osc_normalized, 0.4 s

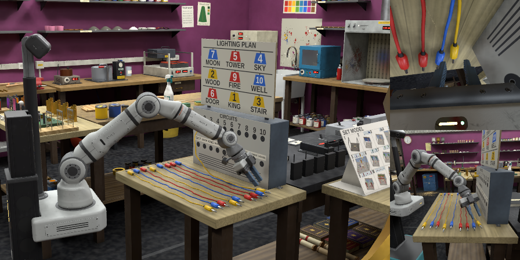R 795 -252 904, 50 -33 -80, 78 58 24, 33. Base. Camera -300 -2013 1587, 40 89 -22, 91 -41 0

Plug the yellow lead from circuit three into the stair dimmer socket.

[0.001, 0.004, -0.017, 0.000, 0.000, 0.000, 0.39, 0.000, 0.000, 0.000]
